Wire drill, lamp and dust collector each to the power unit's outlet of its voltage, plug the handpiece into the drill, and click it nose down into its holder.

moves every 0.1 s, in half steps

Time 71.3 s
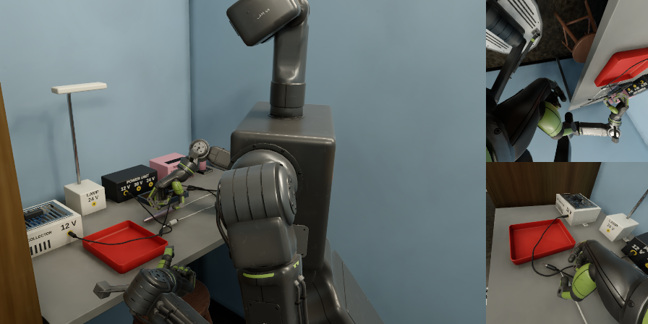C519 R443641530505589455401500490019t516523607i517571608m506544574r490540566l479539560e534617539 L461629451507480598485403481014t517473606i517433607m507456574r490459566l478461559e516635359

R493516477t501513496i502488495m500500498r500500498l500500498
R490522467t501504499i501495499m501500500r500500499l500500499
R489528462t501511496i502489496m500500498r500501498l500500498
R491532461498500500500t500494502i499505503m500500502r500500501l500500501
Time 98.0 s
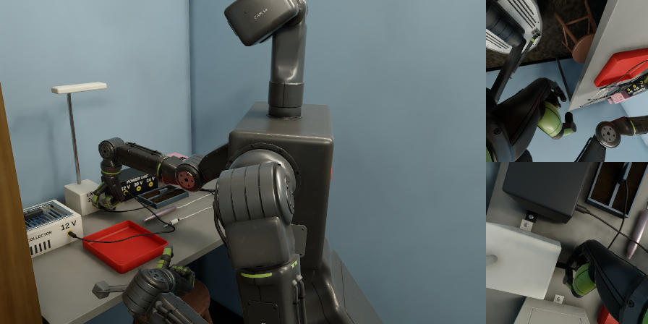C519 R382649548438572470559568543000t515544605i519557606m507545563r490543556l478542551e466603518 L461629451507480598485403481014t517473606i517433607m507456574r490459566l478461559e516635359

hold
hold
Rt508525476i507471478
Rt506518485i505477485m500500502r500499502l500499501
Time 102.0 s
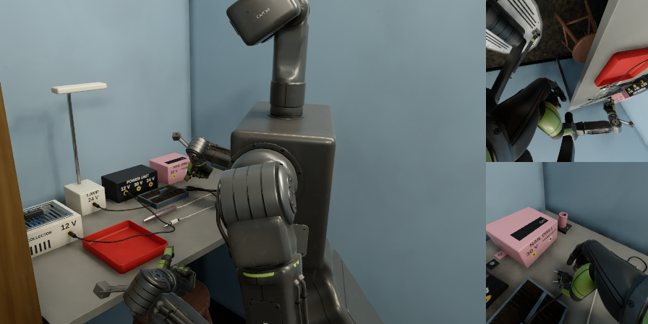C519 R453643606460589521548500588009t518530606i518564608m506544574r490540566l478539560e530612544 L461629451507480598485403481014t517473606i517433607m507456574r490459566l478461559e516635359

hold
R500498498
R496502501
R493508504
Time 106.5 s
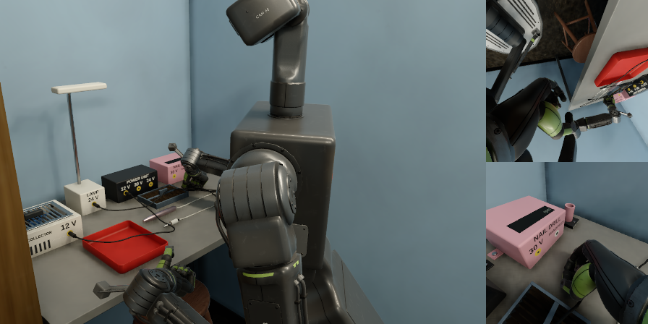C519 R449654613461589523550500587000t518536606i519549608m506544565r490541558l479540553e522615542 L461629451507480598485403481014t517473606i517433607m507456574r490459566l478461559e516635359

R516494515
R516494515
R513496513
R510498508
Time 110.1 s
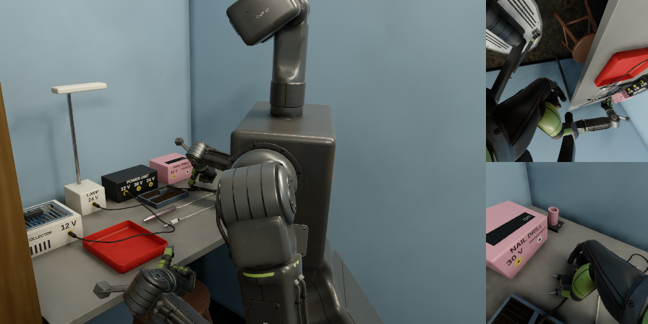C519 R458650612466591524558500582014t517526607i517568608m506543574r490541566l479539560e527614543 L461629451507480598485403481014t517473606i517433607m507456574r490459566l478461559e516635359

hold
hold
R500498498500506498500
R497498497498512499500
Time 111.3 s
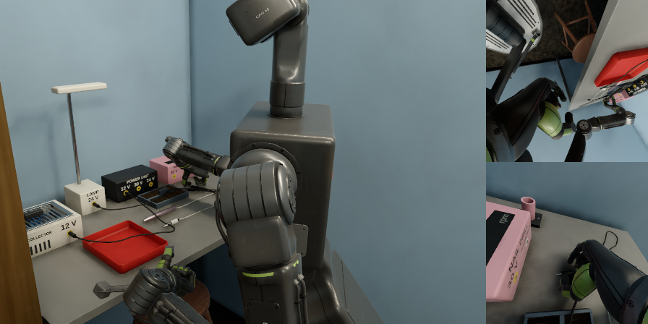C519 R456652611487596525589501545014t517526607i517568608m506543574r490541566l479539560e502610542 L461629451507480598485403481014t517473606i517433607m507456574r490459566l478461559e516634359

R498510499495516497500
R502514500498508499500
R506512507500500500500
R509506512502494501500
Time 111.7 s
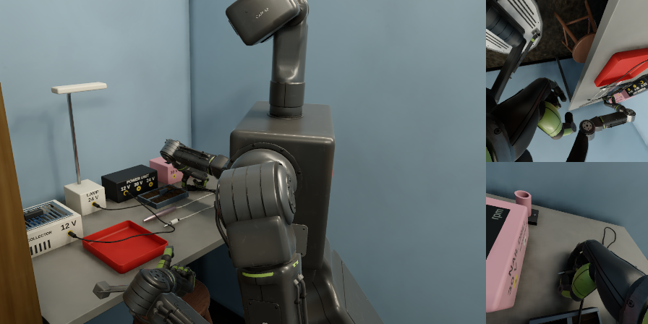C519 R456655612489596524591500541015t517526607i517568608m506543574r490541566l479539560e498609541 L461629451507480598485403481014t517473606i517433607m507456574r490459566l478461559e516635359

R514502517504488501500
R517500519507480503500
R517500519507476504500
R517500519507476504500
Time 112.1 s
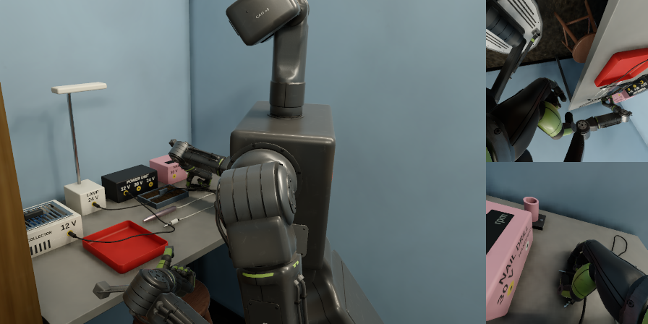C519 R459655616483595526584500554015t517526607i517568608m506543574r490541566l479539560e505611543 L461629451507480598485403481014t517473606i517433607m507456574r490459566l478461559e516635359

R514500515507482504500t500501500
R508500508505488503500
hold
R500500500500498500500
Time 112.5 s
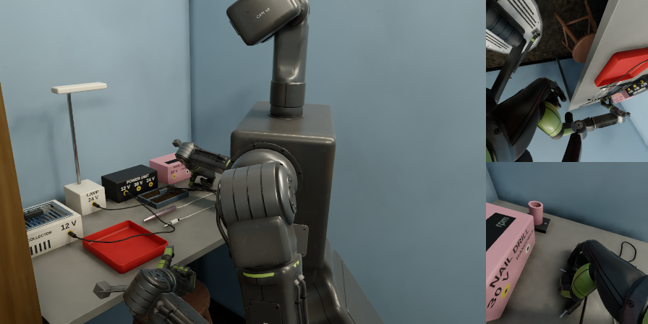C519 R461655618479594527580500561014t517526607i517568608m506543574r490541566l479539560e511612543 L461629451507480598485403481014t517473606i517433607m507456574r490459566l478461559e516635359

hold
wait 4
R499498496i499500500
R498496492502504501500
R501496485505510503500t500500499
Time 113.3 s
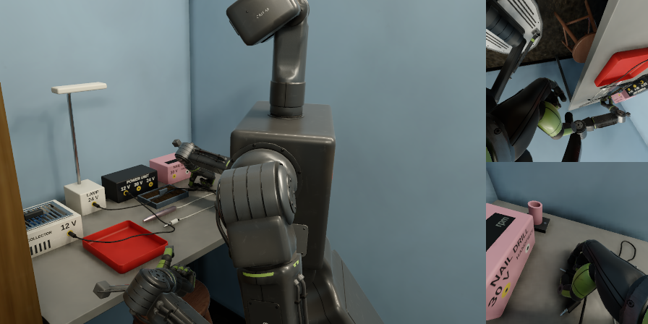C519 R460655617479594528581500559014t517527607i517568608m506543574r490541566l479539560e511612543 L461629451507480598485403481014t517473606i517433607m507456574r490459566l478461559e516635359

R504496483505514503500
R504496483505514503500t500499500i500499500
R503496485505512503500i500499500
Rt500500501i500499500
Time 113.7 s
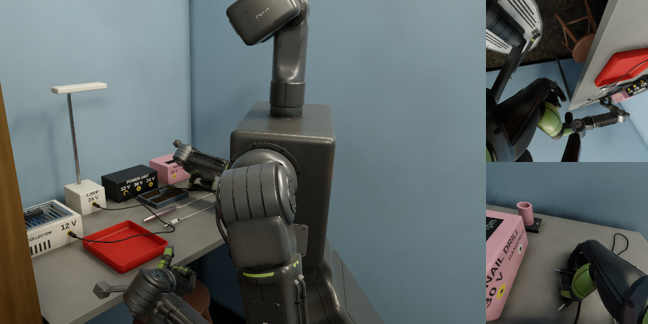C519 R461655614480592533586500551014t517526606i517567608m506543574r490541566l479539560e511614541 L461629451507480598485403481014t517473606i517433607m507456574r490459566l478461559e516635359

R501496498i500501500
R502496500500502500500i500501500
hold
R500498498
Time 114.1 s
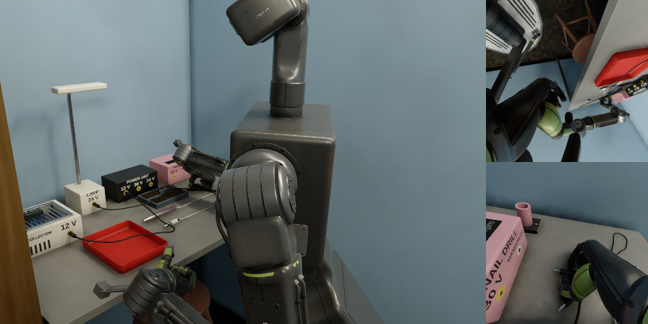C519 R461655615480592534586500550014t517526607i517568608m506543574r490541566l479539560e511614541 L461629451507480598485403481014t517473606i517433607m507456574r490459566l478461559e516635359

hold
hold
hold
hold
R500500498
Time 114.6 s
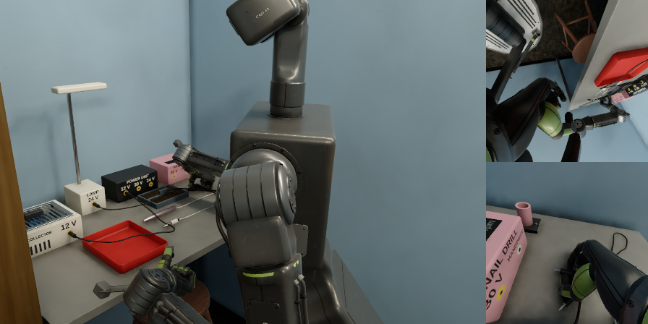C519 R461655615480592534586500551014t517526607i517568608m506543574r490541566l479539560e511614541 L461629451507480598485403481014t517473606i517433607m507456574r490459566l478461559e516635359

hold
R500502498t500503500i500498500
Rt500505500i500495500
hold
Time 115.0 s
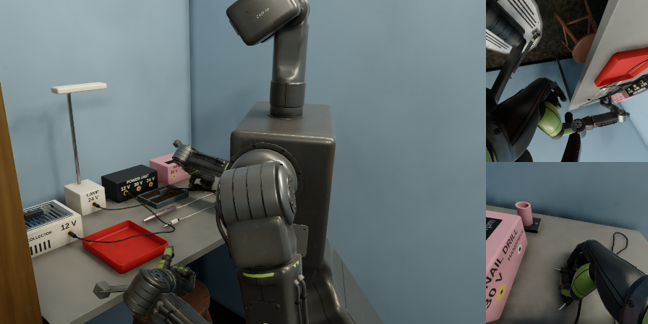C519 R461655614480592534586500551010t517529607i517565608m506543574r490541566l479539560e511614541 L461629451507480598485403481014t517473606i517433607m507456574r490459566l478461559e516635359

Ri501495500
Ri501495500
R501502498t500501500i501495500
Rt500497500i500495500
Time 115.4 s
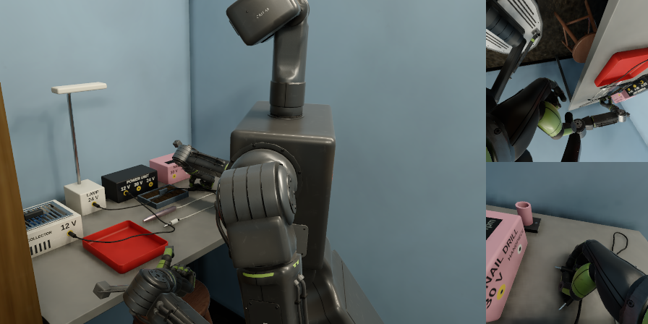C519 R461655614480592534586500551005t518531606i518560608m506543574r490541566l479539560e511614541 L461629451507480598485403481014t517473606i517433607m507456574r490459566l478461559e516635359

Ri500495500
Ri500495500
Ri501495500
Ri501496500
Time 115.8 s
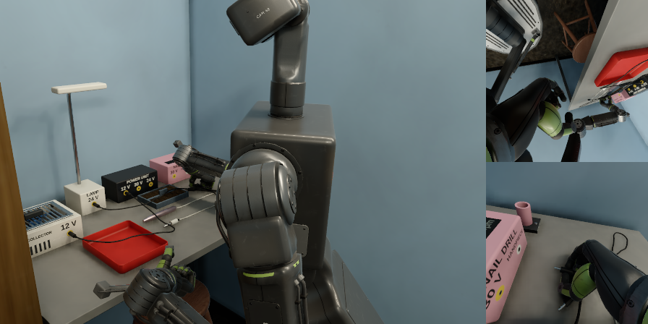C519 R461655615480592534586500550005t518529606i519554608m506543574r490541566l479539560e511614541 L461629451507480598485403481014t517473606i517433607m507456574r490459566l478461559e516635359

R500502498i501496500
Rt500504499i500497498r500500499
Rt500511497i501492495m500500497r500500497l500500498
Rt501517493i502487491
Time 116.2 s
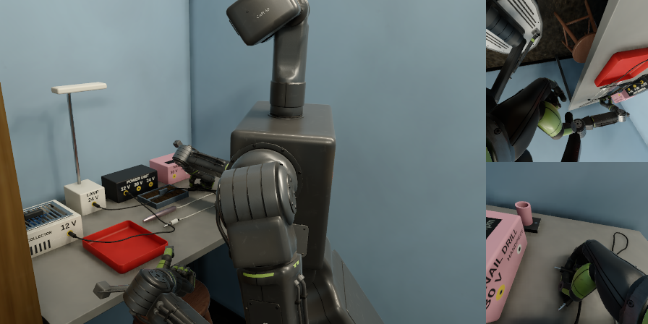C519 R461655615480592534586500551002t518531606i519553607m506543574r491541565l479539559e511614541 L461629451507480598485403481014t517473606i517433607m507456574r490459566l478461559e516635359

Ri503486491m500500497r500500497l501500497
Rt501514492m500500497r499500497
Rm500500497l501501497
Rm500500497r500500497
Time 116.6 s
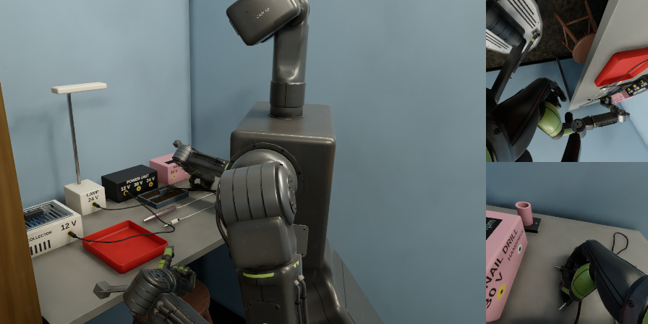C519 R461655614480592534586500551000t518533607i519553608m506543569r490540561l479540555e511614541 L461629451507480598485403481014t517473606i517433607m507456574r490459566l478461559e516635359

Rm500500497l500500498
R500498498t501514491i503485489m500500497r500501497l500500498
Rt502519487i505480484m500500497l500500498
R502496500m500500497r500501497l500501498
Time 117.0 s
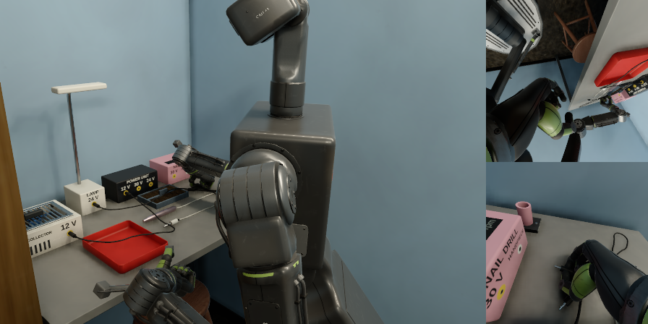C519 R461655615480592534586500551000t519534607i519553608m506544565r490541558l479540553e511614541 L461629451507480598485403481014t517473606i517433607m507456574r490459566l478461559e516635359

R502488500500498500500t501515491i504483488l500501498
R501476498t500512493i503486490m500501498r500501498
R501468498t499507495i502489493l500501499
R500468498m500501499r499501499
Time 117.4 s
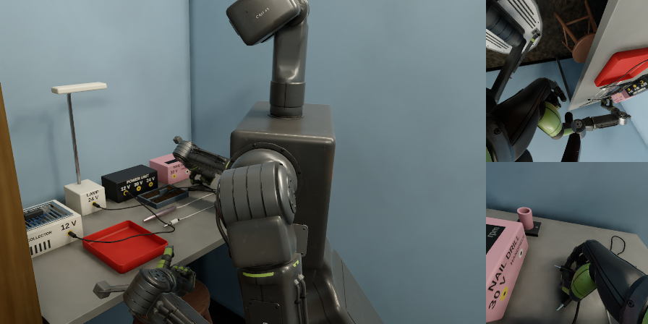C519 R461651615480592533586500551000t519534607i519554609m506544563r490542556l478541551e512614542 L461629451507480598485403481014t517473606i517433607m507456574r490459566l478461559e516635359

R500472498r499501499
R500478498l500501500
R500486500
hold
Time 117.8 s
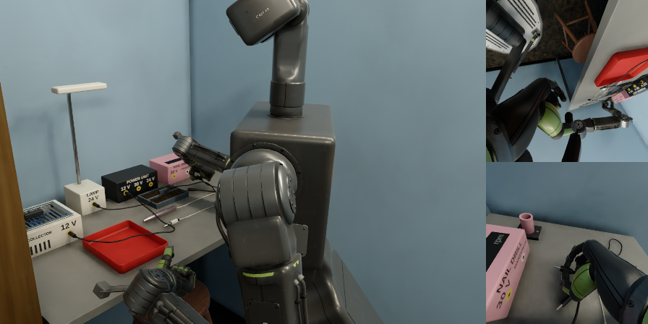C519 R461647615480592533586500551001t518534607i521554609m506545563r490543555l478542551e511613543 L461629451507480598485403481014t517473606i517433607m507456574r490459566l478461559e516635359

hold
R498494490500498500500
R493490481500498498500
R486484468500496498500
